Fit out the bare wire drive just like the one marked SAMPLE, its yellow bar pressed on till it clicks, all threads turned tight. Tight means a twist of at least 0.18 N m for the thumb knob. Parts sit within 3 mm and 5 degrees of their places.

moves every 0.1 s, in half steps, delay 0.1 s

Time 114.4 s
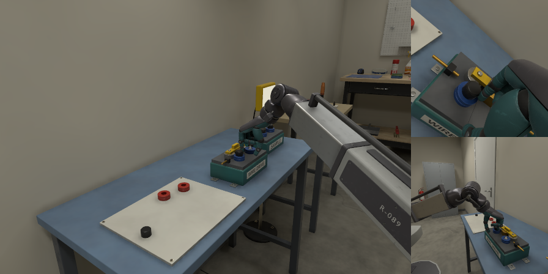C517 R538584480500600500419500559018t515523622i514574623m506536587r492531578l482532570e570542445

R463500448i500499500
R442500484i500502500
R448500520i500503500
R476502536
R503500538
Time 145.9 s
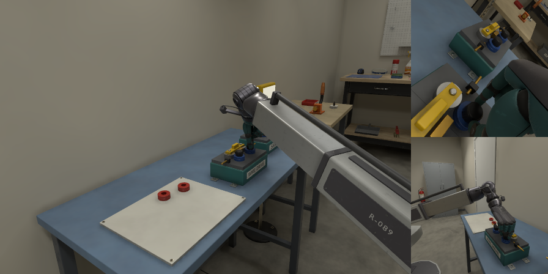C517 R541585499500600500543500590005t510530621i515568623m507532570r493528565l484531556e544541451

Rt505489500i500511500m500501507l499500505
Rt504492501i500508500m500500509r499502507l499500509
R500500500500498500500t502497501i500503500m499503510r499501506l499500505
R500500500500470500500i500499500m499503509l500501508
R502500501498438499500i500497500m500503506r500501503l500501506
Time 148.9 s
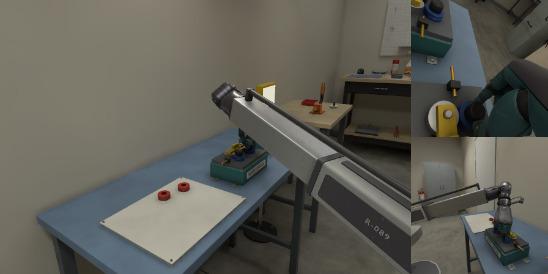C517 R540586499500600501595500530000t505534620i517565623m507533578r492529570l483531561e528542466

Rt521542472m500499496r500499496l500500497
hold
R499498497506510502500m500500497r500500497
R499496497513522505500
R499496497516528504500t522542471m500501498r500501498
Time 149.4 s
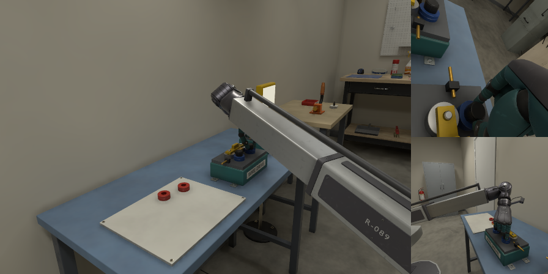C517 R540586499500600503597500525000t505535620i517565623m507532572r492528565l483530557e527542466

R499498497516530503500
R499498497516530503500
R498498499516530503500t525541471m500500499r499500498
R497498501513520501500
Rt523539473i510456477
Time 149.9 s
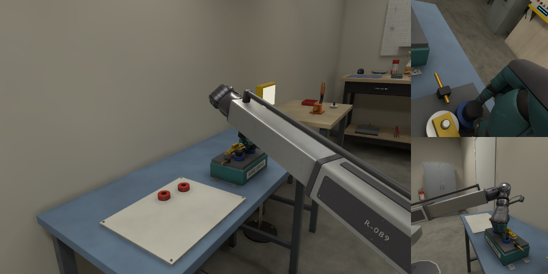C517 R540586498500598518600500500000t506537619i516565622m507532571r492528564l483531557e526543465

hold
hold
Rt515524489i505474491r500500499
Rt501502499i501497499r500500499
Rt500499500i501501500r499500500
Rr499500500
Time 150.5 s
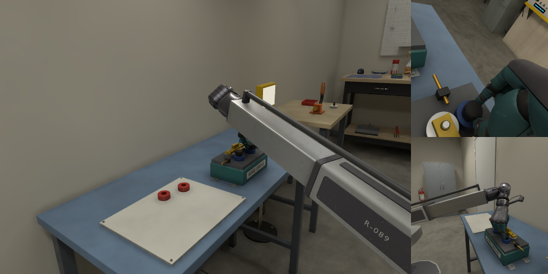C517 R540585498500598519600500499000t505536619i516567623m507532570r492528564l483531557e525543464

R500498506t502500500i500499500r500500499
Rt503500500i500499500r500500499
Rt503497500i500503500
Rt508491501i500506500m500501508r500500503l500500506
Rt510488502i499508500m500501506r500502509l500500505
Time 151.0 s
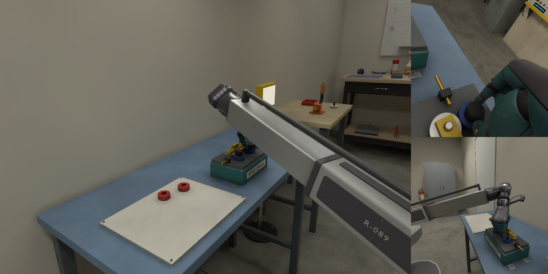C517 R540585499500598519600500499004t506532619i516570623m507532570r492528565l483530557e525543465

Rt509491502i499505500m499503511l500501509
R500490500498496499500t504497501i500501500r500501505l500501505
R500466500496488498500i500498500r499501505l500502507
R503446499494478498500i500497500m500501503r499501503l500501505
R505434493492470499500i500497500m500501503r499501503
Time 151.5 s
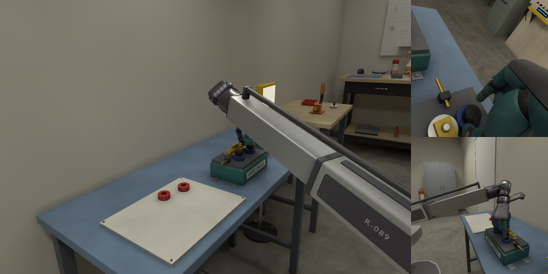C517 R540581499500598518600499505017t515523621i516575623m506535582r492530576l482532567e525540465

R509436484492466499500i500497500m500501503l500501502
R513442469493464497500l500501502
R519452456491462496500m500501502
R522464447491464496500
R524470443491464496500m500500501
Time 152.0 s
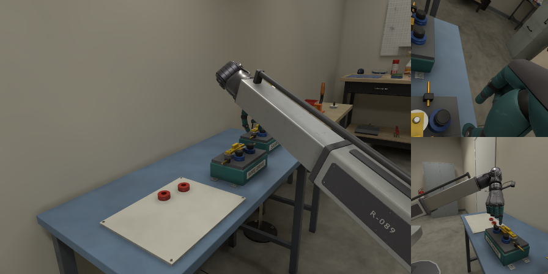C517 R543565491498600509593498537016t515523621i516572623m506536586r491531578l482532570e531526454

R524472443491464496500
R524474443491464496500
R522476442491464496500
R517480455492472499500
R509490478
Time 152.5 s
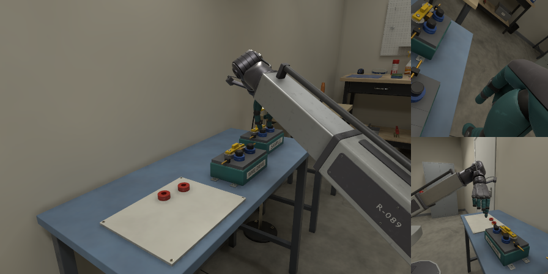C517 R550558475500600501576499565016t515523621i516571623m506536587r491531578l482532570e542520436

R503498497
R501500503500500500500
hold
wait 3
R499502502
hold
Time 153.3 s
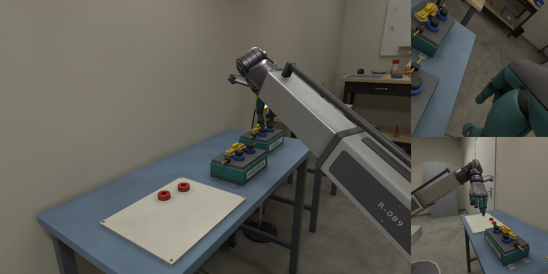C517 R550558473500600500574500567015t515523621i516571623m506536587r491531578l482532570e544519433

hold
hold
hold
hold
hold
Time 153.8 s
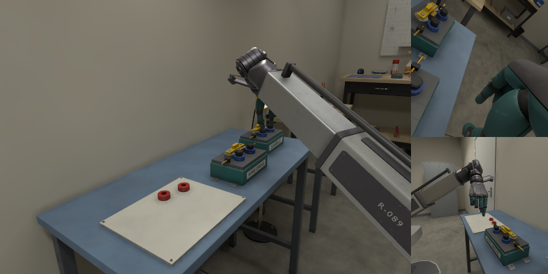C517 R550558473500600500574500567015t515523621i516571623m506536587r491531578l482532570e544519433

hold
hold
hold
hold
hold
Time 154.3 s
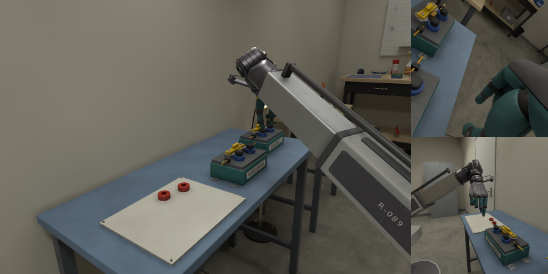C517 R550558473500600500574500567015t515523621i516571623m506536587r491531578l482532570e544519433

done
